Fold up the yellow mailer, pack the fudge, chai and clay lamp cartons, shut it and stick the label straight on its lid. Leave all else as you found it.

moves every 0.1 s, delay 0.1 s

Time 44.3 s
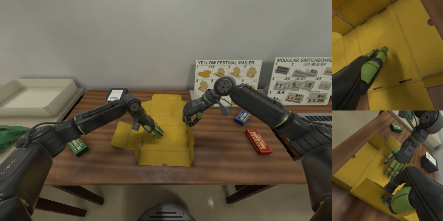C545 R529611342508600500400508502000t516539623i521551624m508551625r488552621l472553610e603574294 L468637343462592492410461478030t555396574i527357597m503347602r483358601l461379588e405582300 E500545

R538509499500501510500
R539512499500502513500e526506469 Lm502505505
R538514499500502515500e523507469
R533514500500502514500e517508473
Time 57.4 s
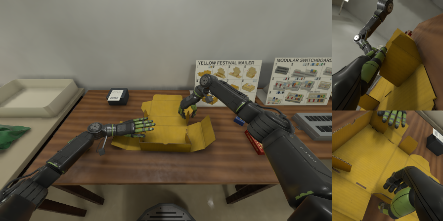C545 R530628370517598493402518502030t515524625i521569625m504569625r488570621l473572609e577575310 L466639347561574530422562505028t552395574i527357597m504346602r483358601l461380588e394606269 E500545

Rt500505500i500496500m500495500r500495500l500495500
Rt500505500 Lt506508508r500501500
Rt500505500i500496500m500495500r500495500l500495500 Lt506508508r499497496
R501501501t500505500i500496500m500495500r500495500l500495500 Lt507509508
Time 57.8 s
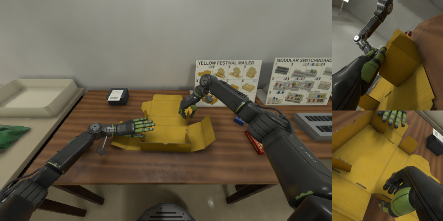C545 R530628370517598493402518502021t515530625i521565625m504564625r488565621l473567609e577575310 L466639347561573530422562505028t552395574i527357597m504346602r483360603l461380588e394606269 E500545

Rt500504500i500496500m500495500r500495500l500495500
R501500500t499505500i500496500m500495500r500495500l500495500 Lt506508508
Rt499505500i500496500m500495500r500495500l500495500 Lt508508508r500497496
Rt500505500i500496500m500495500r500495500l500495500 Lt507508508
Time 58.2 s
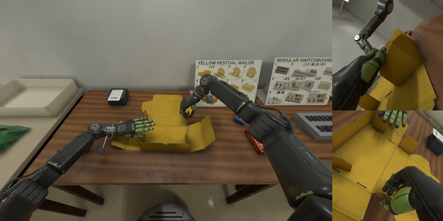C545 R530628370517598493402518502009t515535625i521561625m504558625r488559622l473561609e577575309 L466639347561573530422562505029t553395574i527357597m504346602r482358601l461379588e394606269 E500545

R500500500t500505500i500496500m500495500r500495500l500495500
Rt500505500i500496500m500495500r500495500l500495500
Ri500496500m500497500r500495500l500495500 Lt505507508
R501501500t500500499i500495500m500500499
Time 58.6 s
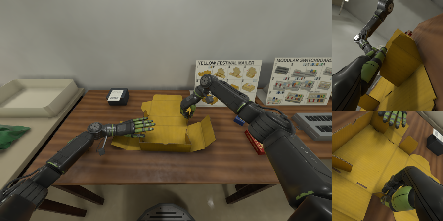C545 R530628370517598493402518502002t515538625i521556625m504554626r488553622l473554609e578575309 L466639347561573530422562505029t553395574i527357597m504346602r483358601l461379588e394606269 E500545

Ri500495500r500500499
R501501500500501500500t501507498i499499500m500497499r500499499l500497500 Lt505508508
R499501497505501500500t503525491i499492496m500493497r500498499e515501494 Lt506509508
R497503492513500499500t506539481i498485492m500489495r501496499 Lt507509509
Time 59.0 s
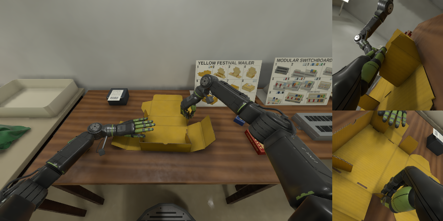C545 R530628369517598496402518503000t514539625i521553625m504553625r487553622l473551609e581575308 L466639347561573530422563505028t551395574i527357597m504346602r483358601l461379588e394606269 E500545

R497504488517500499500t507544474i498479489m501486493r501494497 Lt507508508
R497505486518500499500r501492497l501498499
R498506486518500500500
R499507486518500500500t508542474r501493497 Lt507509508
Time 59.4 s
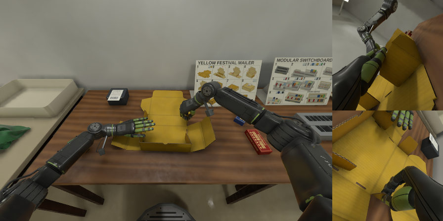C545 R529627366518595523402517508000t514540624i522552625m509552625r487552622l473550609e594578301 L466639347561573530422562505029t552395574i527357597m504346602r483358601l461379588e394606269 E500545

R500508486518500499500i498481490m496487493r502493497
R500509487518500499500 Ll500501501
R501510487517501499500 Lt508508507l499498497
R501511487517501499500 Lt508507506
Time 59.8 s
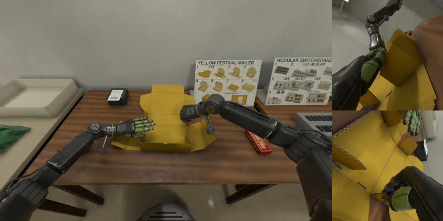C545 R529628361519585549402515512000t512541624i519552624m502553625r488553622l472550609e602581292 L466639348561573530422562505029t551396575i527357597m504346602r483358601l461380589e394606269 E500545

R500513485513500500500 Lt507507506
R500516482507500500500 Lt506506506
R500521483502501500500t511542474i500481490r501492496l500499500 Lt506506505
R500525484 Lt506505505l500498497
